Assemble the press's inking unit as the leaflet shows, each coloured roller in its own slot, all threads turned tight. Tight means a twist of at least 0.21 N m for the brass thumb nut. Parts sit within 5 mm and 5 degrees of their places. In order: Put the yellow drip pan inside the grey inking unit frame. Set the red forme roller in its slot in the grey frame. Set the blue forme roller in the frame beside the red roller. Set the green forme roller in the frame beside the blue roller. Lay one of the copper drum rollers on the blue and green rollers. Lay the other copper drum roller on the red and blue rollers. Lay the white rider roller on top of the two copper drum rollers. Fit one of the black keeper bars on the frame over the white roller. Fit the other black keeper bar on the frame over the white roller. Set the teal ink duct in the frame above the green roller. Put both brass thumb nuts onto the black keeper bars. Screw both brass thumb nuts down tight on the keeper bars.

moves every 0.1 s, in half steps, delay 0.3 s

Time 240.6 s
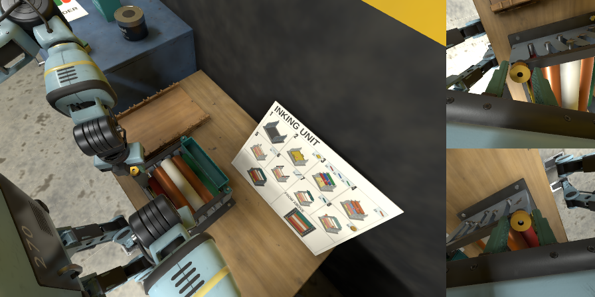C564 R477650264500600499416500446038e520584201 L441652306499600500595500532038e401576369

R500500500499390502500 L500500500500390500500
R500500500502390501500 L500498500500390500500
R500500500500390500500e500492500 L500500500500390500500e500500500
R500500500500390500500 L500500500500390500500
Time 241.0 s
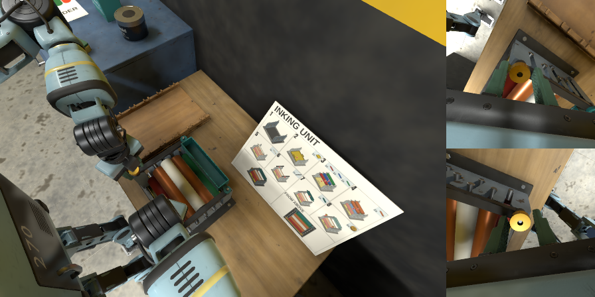C564 R477650264500600499483499401038e520582202 L441652306500600500540500592038e401576369

R500500500499390502500 L500500500500390500500
R500500500499390502500e500494503 L500500500498390499500e499502502
R500500500500390500500 L500500500501390498500
R500500500500390500500 L500500500500390500500
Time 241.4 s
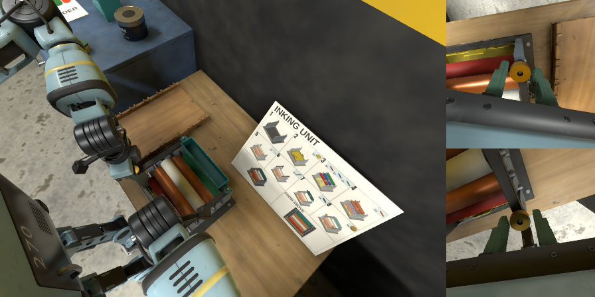C564 R477650264500600500562500422038e520581202 L441652306499600500459499591038e401577369

R500500500500390500500e499492502 L500500500498390499500e499502502
R500500500500390500500 L499500502500390500500
R500500500500404500500 L500500500500404500500
R500500500500446500500 L500500500500446500500
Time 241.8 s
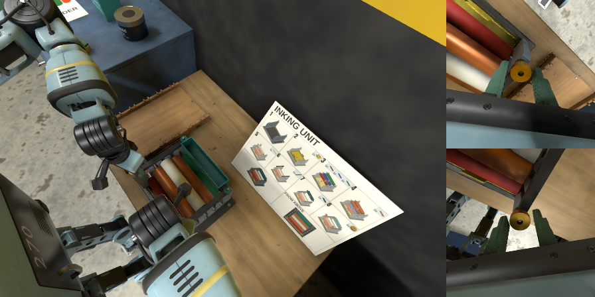C564 R477650264500600499600500493038e520580202 L441652306499600500405499530038e401577370

R500500500500484500500 L500500500500482500500
hold
R500500500500500500487 L500500500500502500487
hold
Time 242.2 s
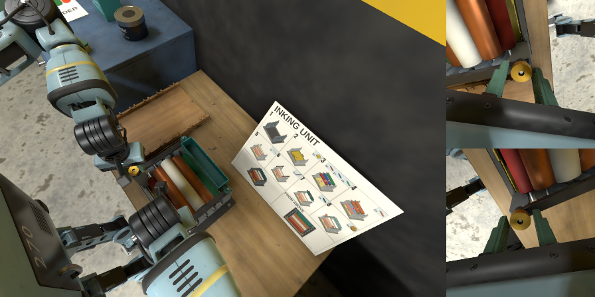C564 R477650264500600500588500547038e520579202 L441652306499600500403499476038e401578370

L502500501501500498500
hold
R500500500500514500500 L502500501500514500500
R500500500500556500495e500498500 L502500501500556500500e501494498
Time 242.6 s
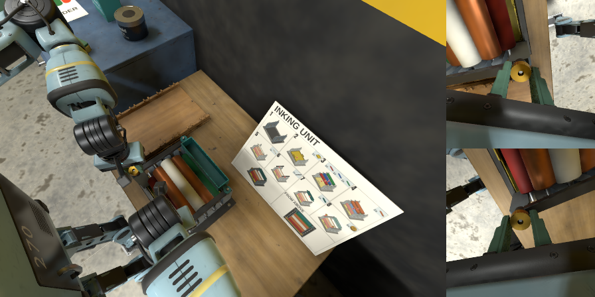C564 R477650264500600500588500547030e520579202 L441652306499600500403499476029e401578370

R500500500500594500500 L500500500500592500500
R502500501500608500500 L500500500500608500500
R502500501500610500500e500502500 L500500500500610500500e501496498
R502500501500610500500 L500500500502610501500
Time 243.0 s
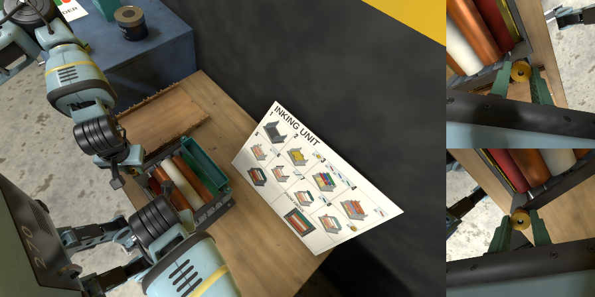C564 R477650264500600500598500520030e520579202 L441652306499600500400499503029e401578370

R502500501500610500500 L500500500502610501500
R503500500498610499500e498504499 L500502500500610500500e498494499
R503500500500610497500 L499502502499612502500
R503500500500610497500 L499502502500612503500
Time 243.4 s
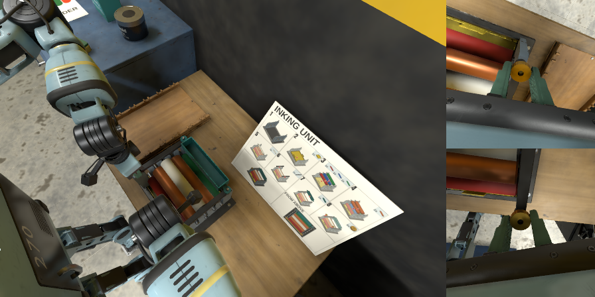C564 R476650264499600500581500441030e520580202 L441652306500600500435500576029e401577370

R503500500500612500500e501502498 L499502502502610501500
R503500500500612500500 L499502502502610501500e503494500
R503500500498610499500 L497502503502610501500
R504500498498610499500 L499500504502610501500
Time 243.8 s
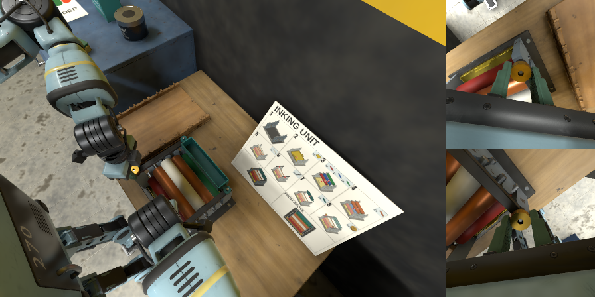C564 R476650264500600500511500401030e520582202 L441652306500600499514501599029e401577369

R504500498498610499500e500504497 L499500504502610501500e500494500
R503500497498610499500 L500502503500610500500
R503500497498612499500 L502502501500610500500
R503500497498612499500e500502500 L502502501502610501500e501494498
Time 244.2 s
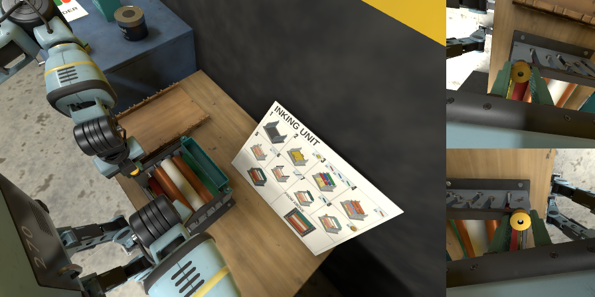C564 R476650264499600500434499425030e520583202 L441652306499600500583501556029e401576369

R503500497498610499500 L502502501500610500500
R503500497498610499500 L500502503500610500500
R501500498498610499500e500504500 L500502503501610498500e501496498
R500500497498610499500 L500502503501610498500
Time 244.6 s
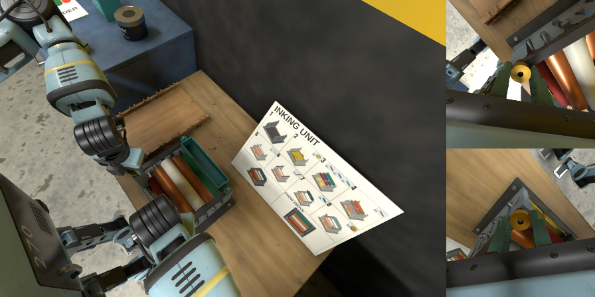C564 R477650264500600500400500499030e520584201 L441652306499600500597501477029e401575369

R500500497498610499500 L502502501502610501500
R500500497500610500500e500502497 L502502501502610501500e501496498
R500500497500610500500 L500502503500610500500
R500500497500610500500 L500502503500610500500
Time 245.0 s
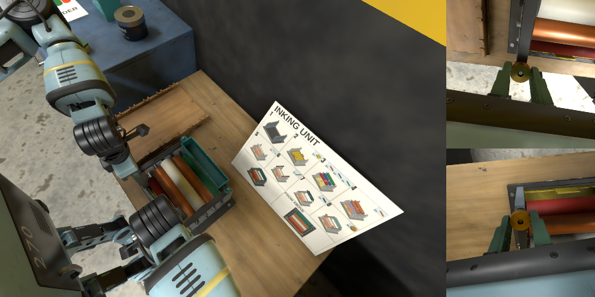C564 R477650264500600500432500574030e520585201 L441652306500600500548500412029e401575369

R500500497499612502500e500504500 L500502503500610500500e501496498
R500500497499612502500 L500502503500610500500
R500500500498596499500 L500502503500596500500
R500500500498554499500 L500502503500554500500
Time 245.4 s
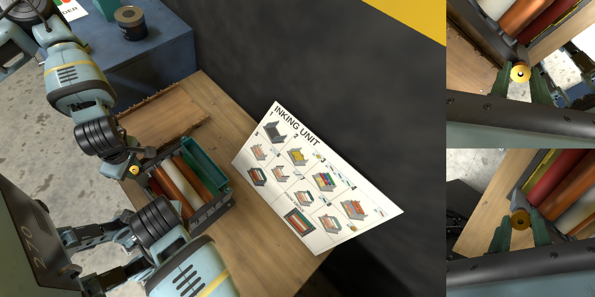C564 R477650264500600500509500600030e520587201 L441652306499600500467499406029e401575369

L500500503501518498500
hold
hold
R500500500500500500510 L500500503502498501510
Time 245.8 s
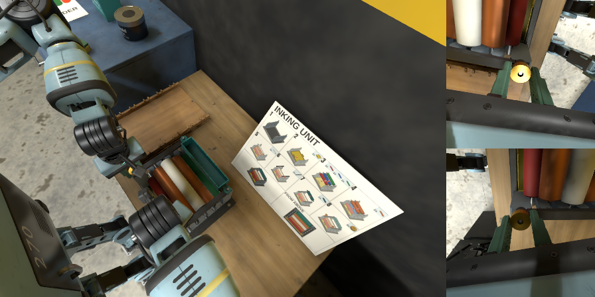C564 R477650264500600500561500580030e520588201 L441652306499600500422499437029e402574369

R500500500500500500509 L500500503502498501509
hold
hold
R500500500499486502500 L501500498500486500500
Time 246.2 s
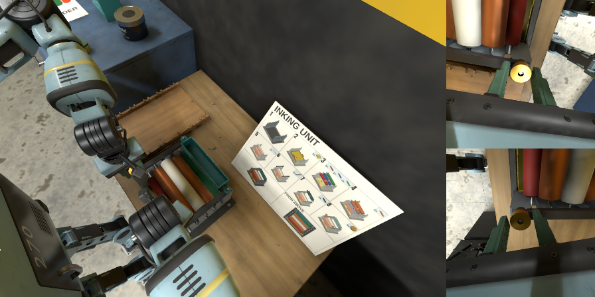C564 R477650264500600500561500580040e520588201 L441652306499600500422499438039e402574369

R500500500499446502500e500492500 L501500498498444499500
R500500500500408500500 L500500500500406497500
R500500500500392500500 L499500502501392498500e500498500
R498502499500390500500 L500502500500390500500
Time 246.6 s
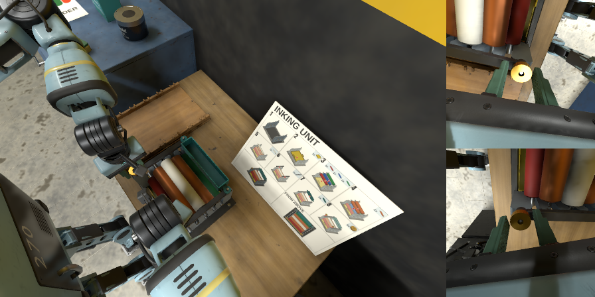C564 R477650264500600499552501585039e520588201 L441652306499600500429499430038e402574369

R500500500502390501500e500492500 L501500498500390500500
R502500501502390501500 L500500500500390500500
R502500501500390500500 L500500500500390500500e500498500
R500500500500390500500 L500500500500390500500
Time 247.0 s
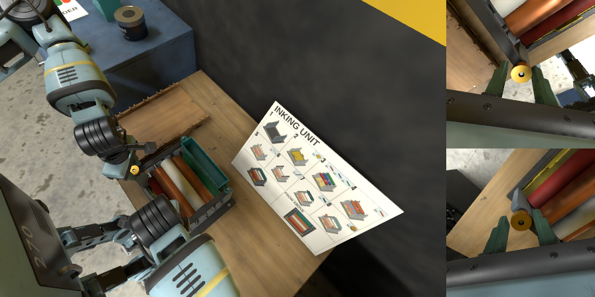C564 R477651264500600500475500597039e520587201 L441652306500600500502500400038e402575369

R500500500500390500500e500490500 L500500500500390500500
R500500500500390500500 L500502500500390500500
R500498500500390500500 L500500500501390498500
R500500500499390502500 L499500502501390498500e500498500
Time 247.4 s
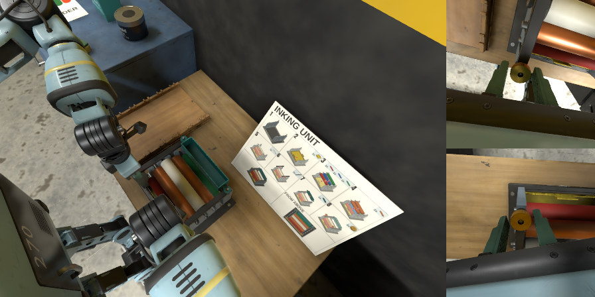C564 R477651264500600500411500546039e520585201 L441652306499600500575501434038e402575369

R500500500500390500500e500492500 L500500500500390500500
R500500500502390501500 L500500500498390499500
R500500500499390502500 L498500499500390500500
R500502500499390502500e500492503 L500500500500390500500e502502501
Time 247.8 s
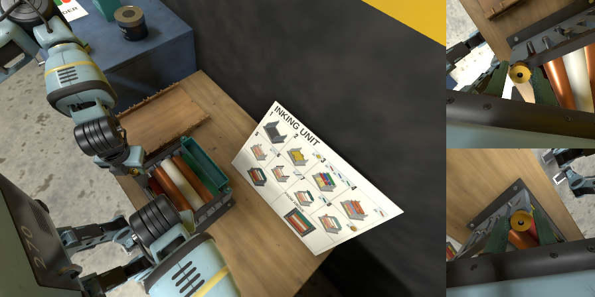C564 R477651264500600499406500465039e520584201 L441652306500600500599500512038e401576369

R500500500500390500500 L500500500500390500500
R500498500500390500500 L500500500500390500500
R500500500500390500500e500494500 L500500500500390500500e499500502
R500500500500390500500 L500500500500390497500
